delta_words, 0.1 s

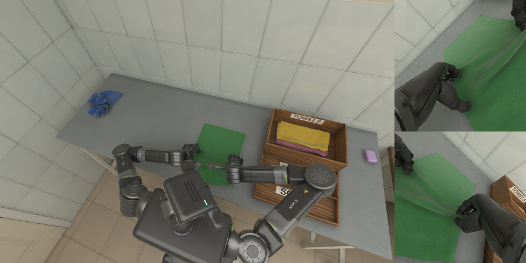R 103 968 384, -4 100 2, 27 -1 96, 3, tips 16 41 122, 21 60 125, 4 59 124, -12 55 122, -28 57 109. L -91 994 456, 4 100 0, -44 2 -90, 73, tips 15 -1 123, 21 -85 125, 4 -92 124, -13 -86 122, -28 -88 110. Base. Camera 1010, -6 84 54, 100 7 0

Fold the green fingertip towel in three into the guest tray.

R up 4 close 3t501510496i499492497m500497499r500501500l500500500 L left 1 down 2 tipaway 0 close 19t500482501i500508500m500506501r500504500l500505500 B500500500
